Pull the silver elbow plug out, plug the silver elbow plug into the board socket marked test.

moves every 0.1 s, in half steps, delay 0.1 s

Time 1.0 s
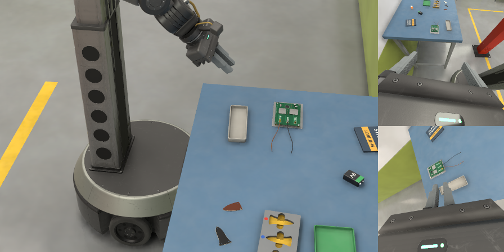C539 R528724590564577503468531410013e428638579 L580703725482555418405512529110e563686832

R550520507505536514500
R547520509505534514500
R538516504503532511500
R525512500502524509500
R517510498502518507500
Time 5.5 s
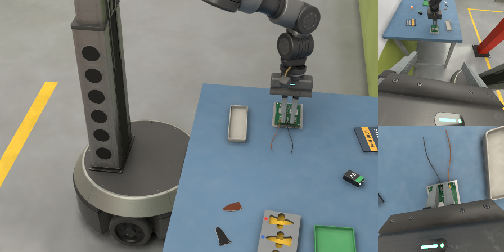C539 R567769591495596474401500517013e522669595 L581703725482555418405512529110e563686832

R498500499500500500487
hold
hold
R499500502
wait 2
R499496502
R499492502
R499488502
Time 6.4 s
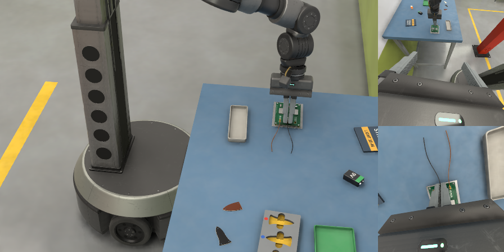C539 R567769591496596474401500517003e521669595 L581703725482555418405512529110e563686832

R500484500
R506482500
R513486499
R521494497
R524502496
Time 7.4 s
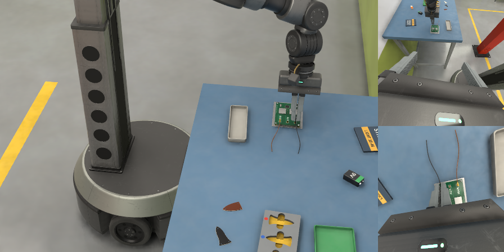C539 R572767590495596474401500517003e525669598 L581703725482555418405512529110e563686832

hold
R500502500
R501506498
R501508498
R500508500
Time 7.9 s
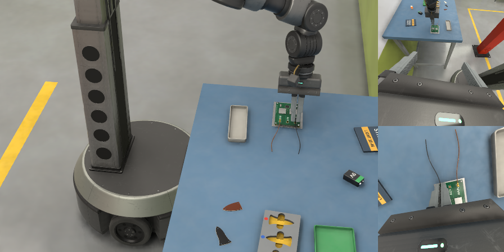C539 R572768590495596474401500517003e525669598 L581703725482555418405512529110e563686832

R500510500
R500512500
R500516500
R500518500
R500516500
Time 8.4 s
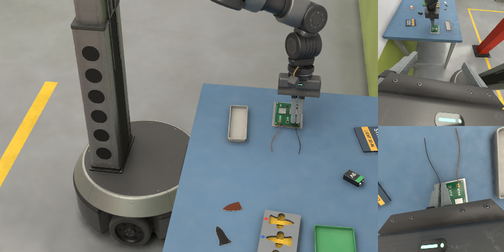C539 R572769590496596474401500517003e525670599 L580703725482555418405512529110e563686832

R500512500
hold
R500512500502500501500
hold
R500510500
R500504500
R500502500
R500500500
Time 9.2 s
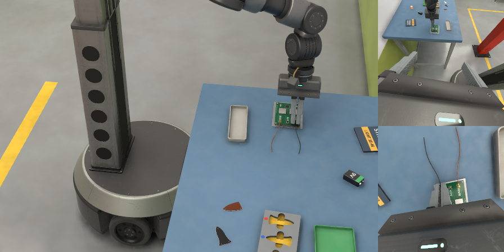C539 R572769590496597474401500517003e525671598 L580703725482555418405512529110e563686832

R500498500
hold
hold
hold
R500500500
R500502500500500500510
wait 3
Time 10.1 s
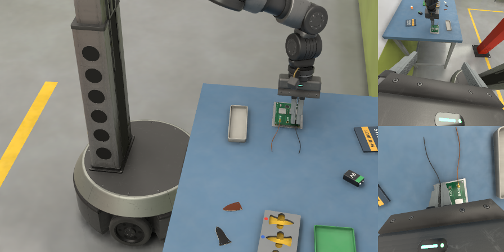C539 R572769590495597475401500517004e525671598 L580703725482555418405512529110e563686832

hold
R499490502
R499476502
R501456504
R500438506500500500540e493456494
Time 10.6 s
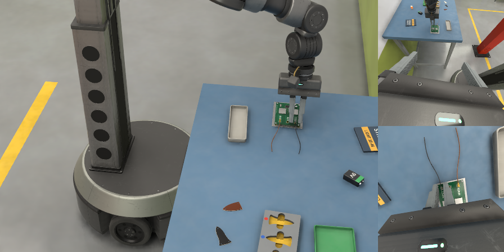C539 R572768590495597475401500517013e525669598 L581703725482555418405512529110e563686832

R503418513500500500540e493442496
R503408519500500500540e496440501
R503420519500500500533e498444506
R502440515e500450508
R500468508e504468509
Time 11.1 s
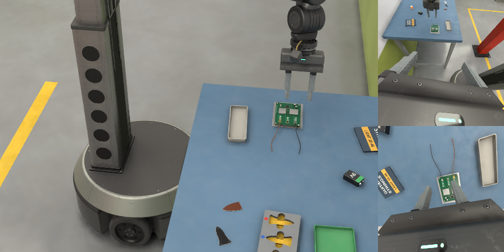C539 R573749593496597474401500517056e523657597 L580703725482555418405512529110e563686832

hold
R500498500
hold
R500500500
hold
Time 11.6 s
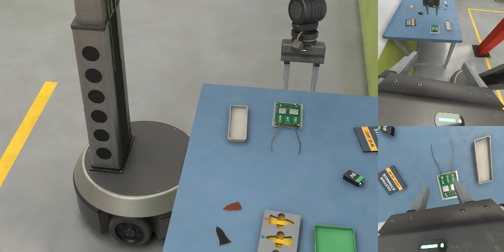C539 R573745594496597475401500517060e523653598 L581703725482555418405512529110e563686832

hold
hold
hold
hold
hold
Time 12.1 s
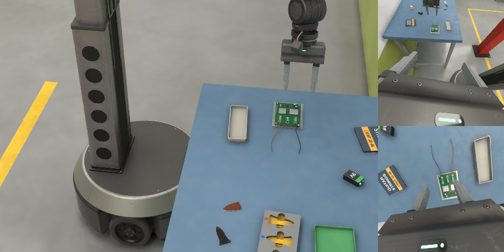C539 R573745594496597475401500517060e523653598 L581703725482555418405512529110e563686832

hold
hold
hold
hold
hold
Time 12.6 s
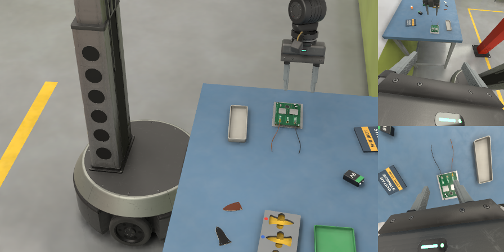C539 R573745594496597475401500517060e523653598 L581703725482555418405512529110e563686832

done
